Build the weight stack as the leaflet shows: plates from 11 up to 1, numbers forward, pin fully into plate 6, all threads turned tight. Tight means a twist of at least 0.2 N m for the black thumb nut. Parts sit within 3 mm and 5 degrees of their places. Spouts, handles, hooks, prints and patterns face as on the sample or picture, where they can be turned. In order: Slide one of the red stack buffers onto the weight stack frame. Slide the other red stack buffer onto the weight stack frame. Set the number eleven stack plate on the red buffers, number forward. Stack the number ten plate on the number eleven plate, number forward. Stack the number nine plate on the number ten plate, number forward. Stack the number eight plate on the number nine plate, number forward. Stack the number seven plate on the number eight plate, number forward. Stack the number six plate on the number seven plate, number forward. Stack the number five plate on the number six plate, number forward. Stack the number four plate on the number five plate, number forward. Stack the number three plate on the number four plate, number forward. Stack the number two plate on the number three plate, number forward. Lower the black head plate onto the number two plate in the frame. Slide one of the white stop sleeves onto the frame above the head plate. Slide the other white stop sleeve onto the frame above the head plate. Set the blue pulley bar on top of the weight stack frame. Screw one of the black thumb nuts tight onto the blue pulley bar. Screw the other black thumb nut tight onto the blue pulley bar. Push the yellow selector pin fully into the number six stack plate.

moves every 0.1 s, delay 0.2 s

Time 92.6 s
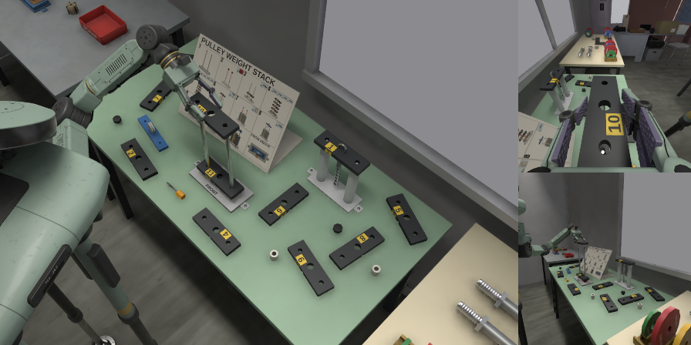C555 R457766488561543434427498431054e351793504

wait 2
R500498501
R500501500
R501507498
R502511497
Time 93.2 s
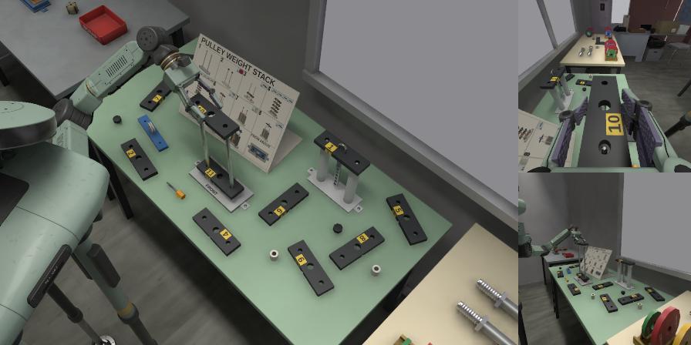C555 R457766489561543434427498431054e351793504

R501513499
R500513500
R499512500
R499516500
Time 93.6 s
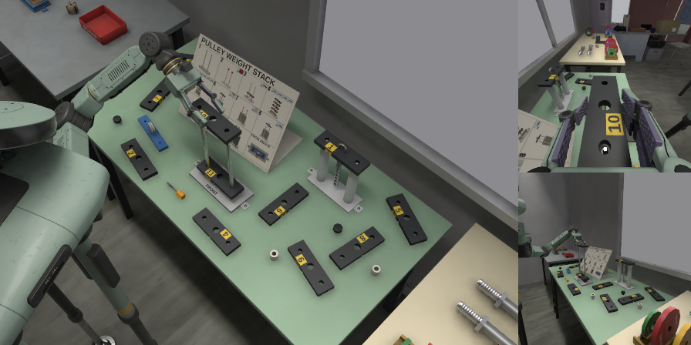C555 R458772488562543434427498431054e350798503

R499523500
R499533500
R499541500
R499544500
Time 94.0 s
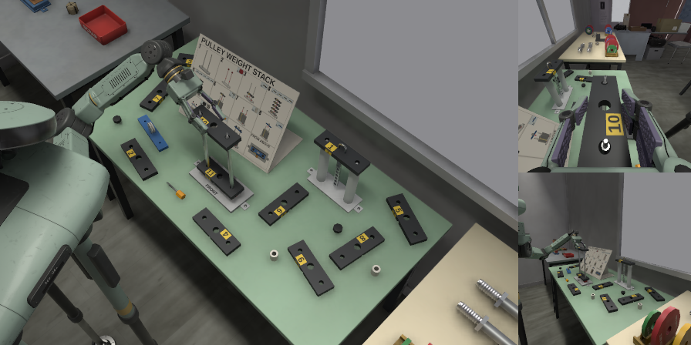C555 R458781488562543434427498431054e348805500

R499545500e493527486
R499546500e493526485
R499546500e495525484
R499547500e496525483
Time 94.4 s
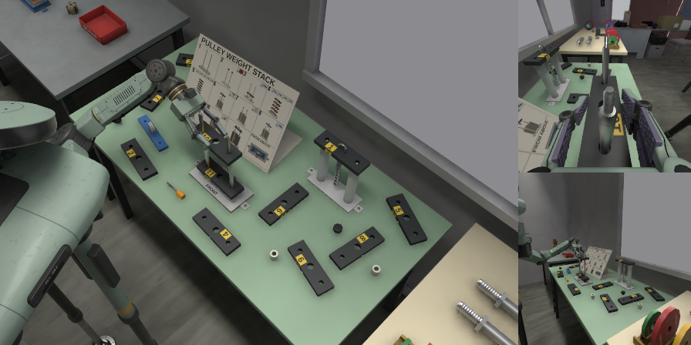C555 R458800488562543434427499431054e346817495

R499547500
R500543500
R499540500
R499534501
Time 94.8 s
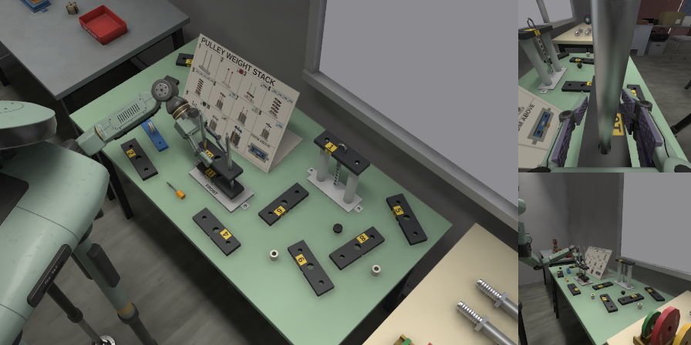C555 R457821488562543434427499431054e345827488

R499523500
R499514500
R499509500
R500505500
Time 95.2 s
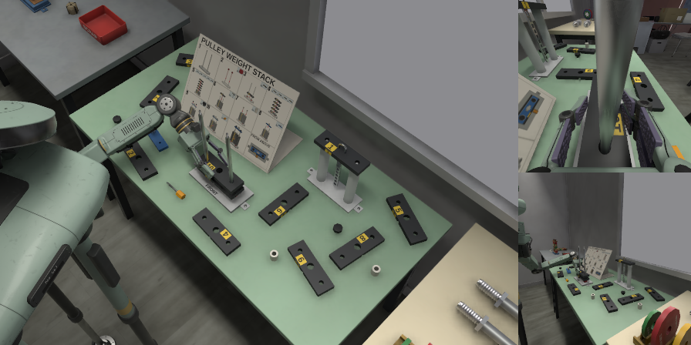C555 R457834488561543434427498431054e345832483

hold
hold
R500501500500500500513
hold
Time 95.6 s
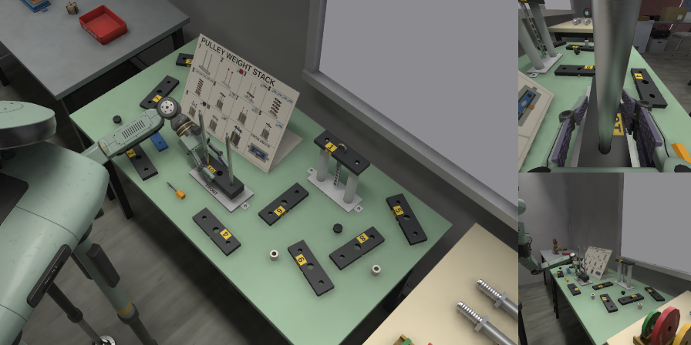C555 R457836488562543434427499431054e345833483

hold
R500501500
hold
hold
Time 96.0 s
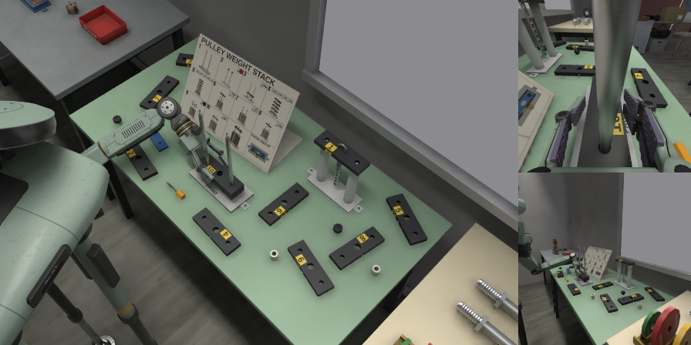C555 R457837488562543434427499431068e345833483

R496496503
R490489510
R485483516500500500507
R482480520
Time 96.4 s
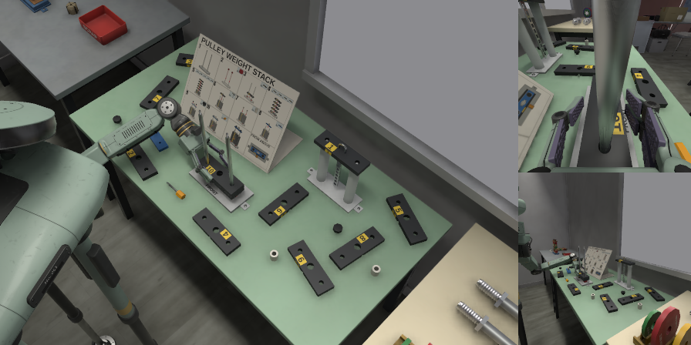C555 R456836489562543434427499431067e344832483

R485477516
R492473509
R499475500500500500500
R502480498
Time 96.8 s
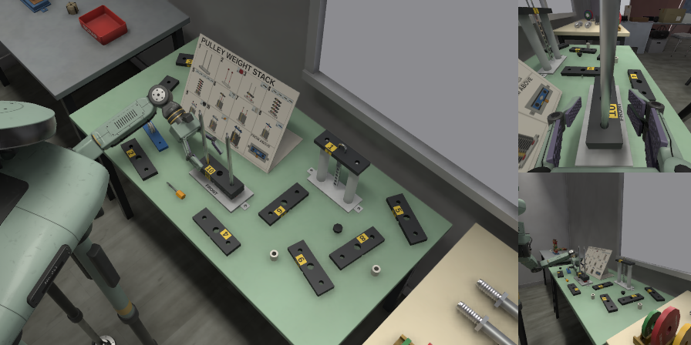C555 R450827496562543434427499431074e342826487

R502487498
R501493499
hold
hold
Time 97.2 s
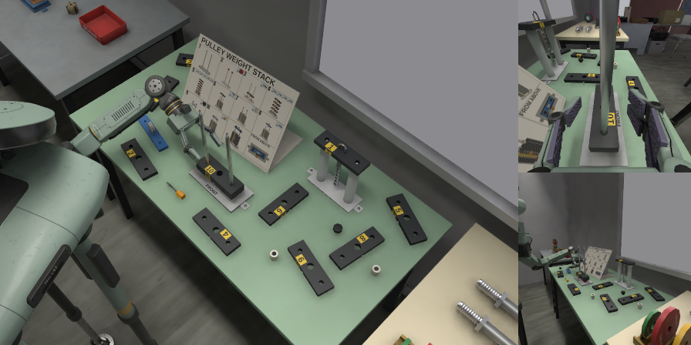C555 R450819495562543434427499431074e342824489

hold
B501502500
B504509500
B509518500
B513527500
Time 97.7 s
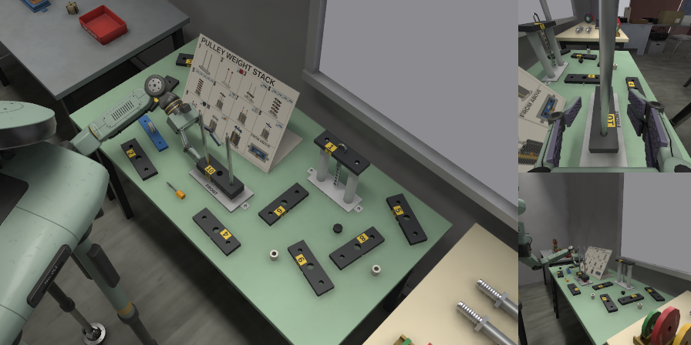C555 R450819495562543434427499431074e341824489

B516533500
B518536500
R500500500 B518535500
B515530500
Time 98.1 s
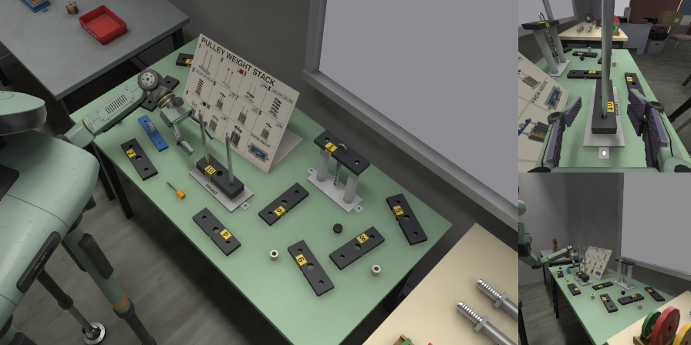C555 R442819505562543434427499431074e331824500

B511524500
B507515500
hold
hold
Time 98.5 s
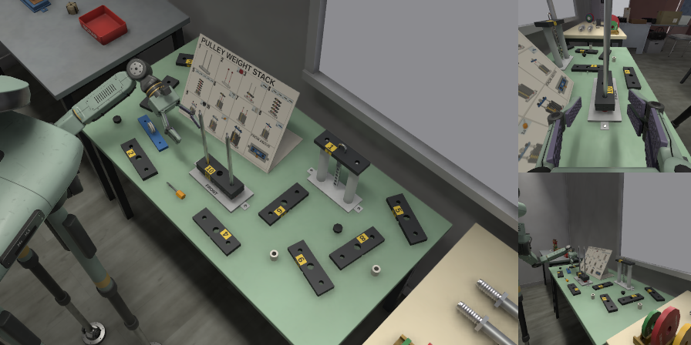C555 R432819515562543434427499431074e323824509

hold
hold
hold
hold
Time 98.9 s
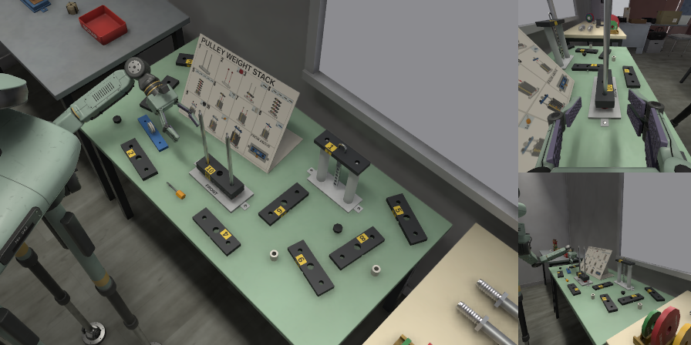C555 R432819515562543434427499431074e324824508

R503490500
R508480501
R520469504498498498500
R534461506498497498500
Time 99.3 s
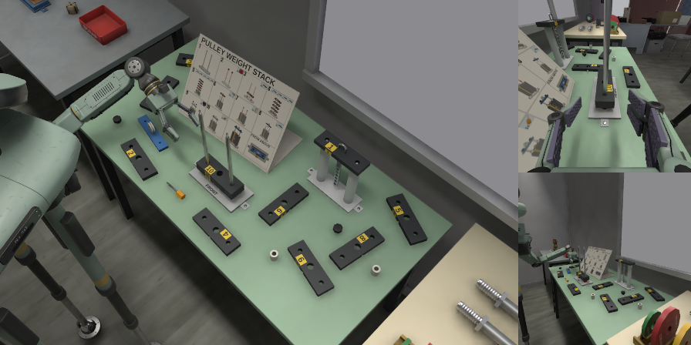C555 R433815515562543434427499431074e325822510

R546461503500494500500
R553464499503489503500
R553470493508483509500
R550475488511479515500
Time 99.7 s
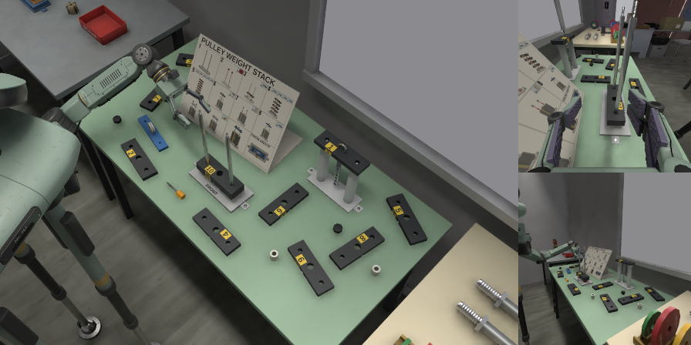C555 R448802517566542438432498427074e335811520

R545480484513477519500
R538486483512478521500
R534488482510478523500
R532491480508477524500
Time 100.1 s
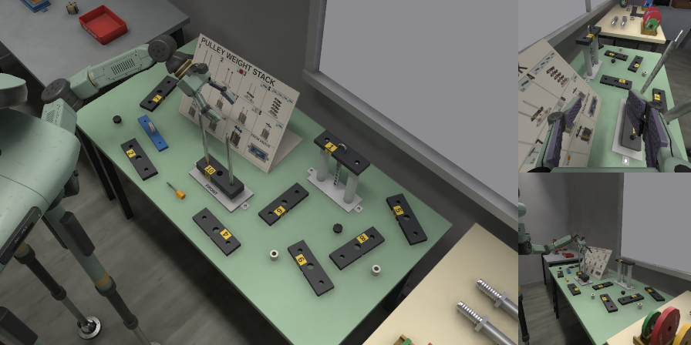C555 R468792512567565465455498411074e345782529

R531493477507477525500
R530494472505476525500
R529497461502474522500e575457475
R527502451500472518500e575485475
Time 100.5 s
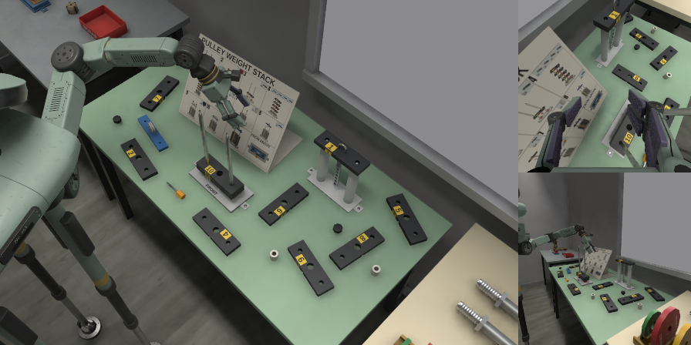C555 R481788503546588492486498401074e370750525

R522510442500474510500e563500478
R516516440501478502500e544498480
R508519439502482495500e530499485
R504521441503485491500e527507488
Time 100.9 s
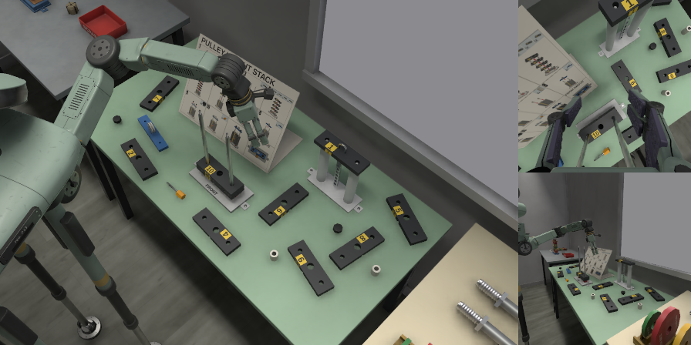C555 R492791482527596506524499403074e396746515

R501524440504487487500e527506486
R498525441506489484500e529502481
R495526442508490482500e536509477
R494527441510491481500e544510468
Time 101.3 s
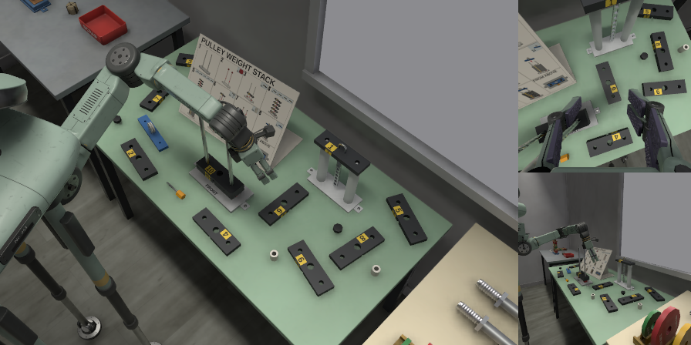C555 R493800457538591518543500410074e407747509

R495529444511492481500
R495530444512492480500
R497531451513491480500e552507427
R499533458514491480500e547513422
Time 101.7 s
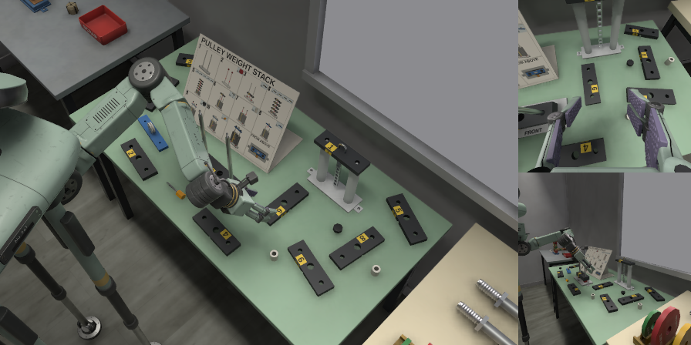C555 R491812433557573537554500416074e428750490

R503530476513492483500e533517437
R506526495510493487500e519513455
R511521519507495491500e506502481
R515517538505497494500e498498505
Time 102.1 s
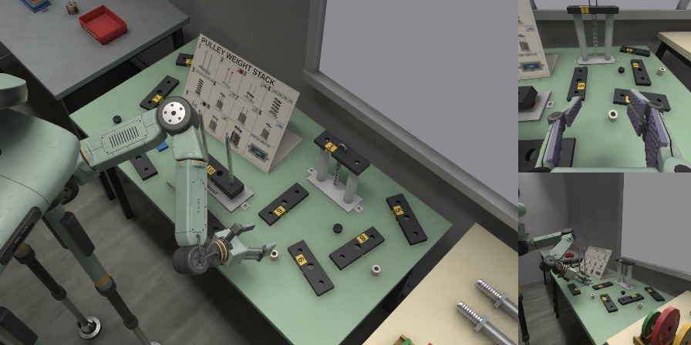C555 R491824419568547556564499423074e442756463

R518511553e489493530
R519508560499499500500e483496544
R518507561498500502500e479498548
R517509558e479498543
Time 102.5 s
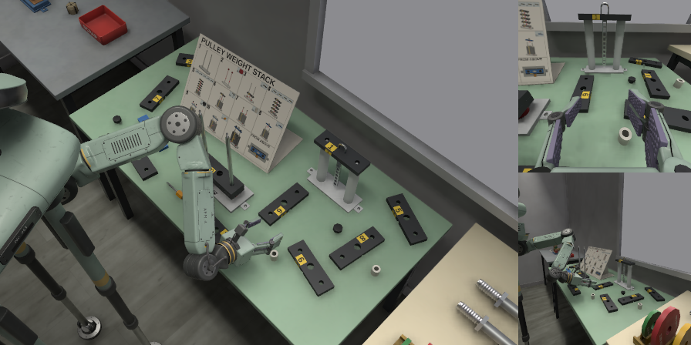C555 R498831435569539562567499426074e439754472

R514511547499500502500e484498529
R511514538499500501500e488501521
R507513523
R503512512
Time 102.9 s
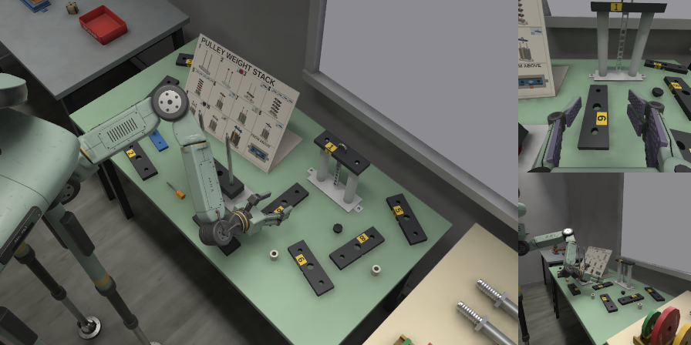C555 R505835458567542561568499426074e432754485

R501507503
hold
hold
hold
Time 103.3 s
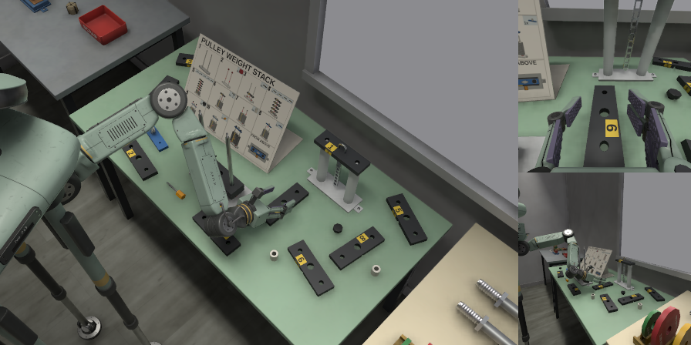C555 R506839462567542561567499426074e432756487

R502509502
R504518504500500501500
R505523504
R504519503
R502513502
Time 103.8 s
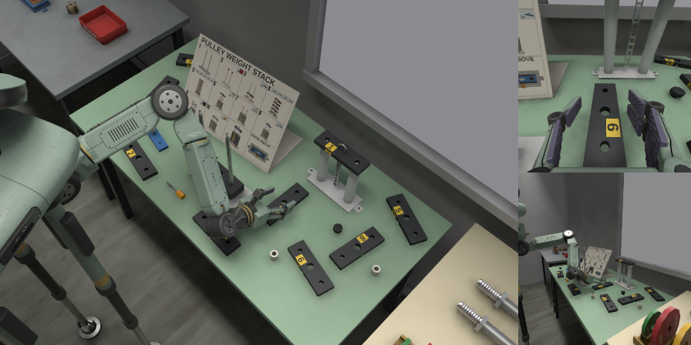C555 R507844463567542561568499426074e433760487

R501506501
hold
hold
R500500500500500500460
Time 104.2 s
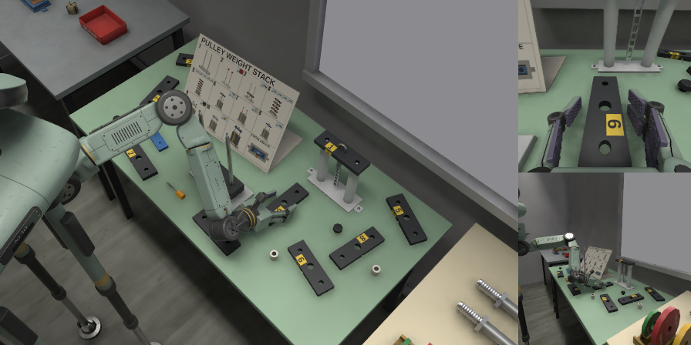C555 R508848464567542561567499426074e434763487

R500500500500500500460
R500500500500500500460
R500500500500500500460
R500500500500500500460
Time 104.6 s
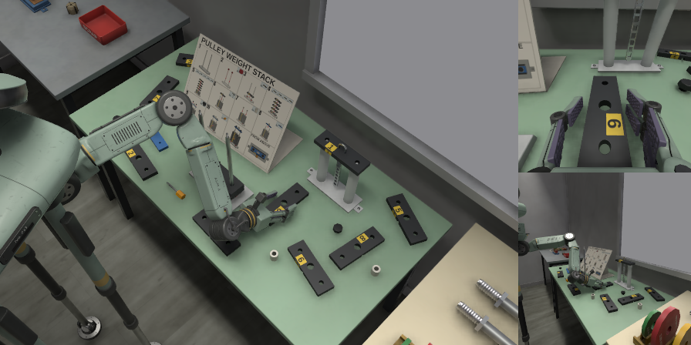C555 R508848464567542561567499426063e434763487

R500500500500500500460
R500500500500500500490
R500500500500500500490
R500500500500500500490
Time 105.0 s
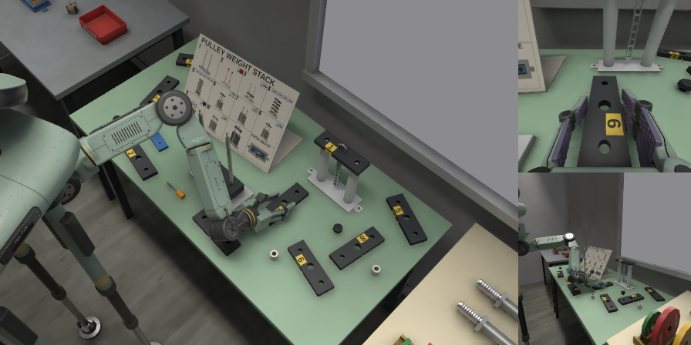C555 R508848464567542561567499426054e434763487

hold
hold
hold
R500489500e498489500
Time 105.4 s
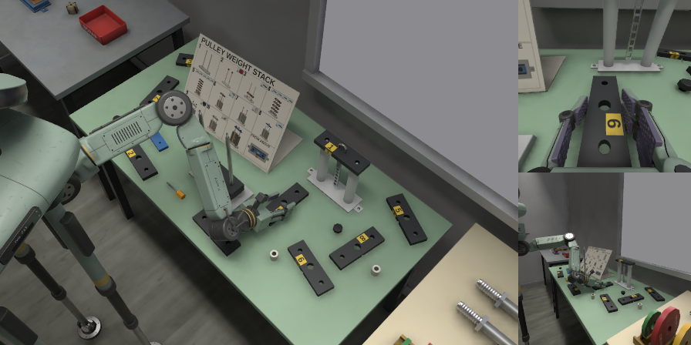C555 R508848464567542561567499426054e434763487

R500477500e495480501
R502460498500501499500e491471503
R503449494500503499500e487469506
R508439490501506498500e482472513
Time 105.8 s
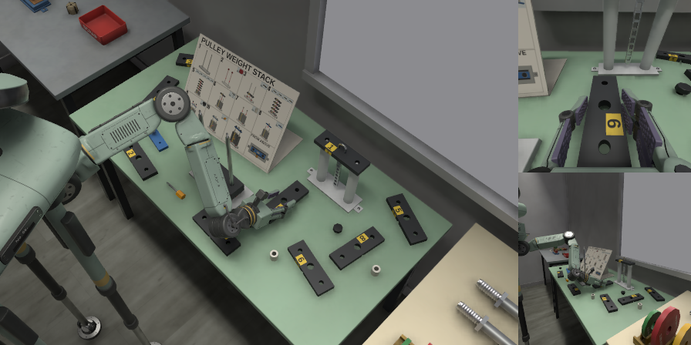C555 R508841464567544560567499426054e432757487

R510434487501509498500e478478518
R510432487501512499500e473482524
R506432489501516499500e467493533
R500432495501521498500e454504546
